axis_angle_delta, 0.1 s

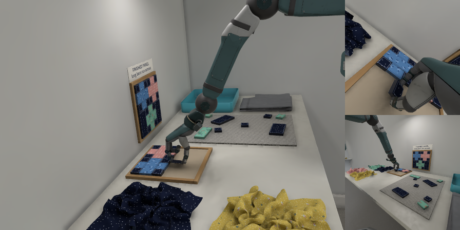R 688 -137 35, 4 11 -99, 92 -39 0, 19, tips 15 21 124, 15 68 125, 7 43 72. Base. Camera 685 837 518, 0 -95 -30, -99 3 -10

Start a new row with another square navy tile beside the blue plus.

position: 0.2 0.6 -1.0; rotation: 0.55 -0.82 -0.19 0.3; gripper: 0.4; thumb: 0.0 0.3 0.0; index: 0.0 -0.3 0.0; middle: 0.0 0.0 0.0
base: 0.0 0.0 0.0
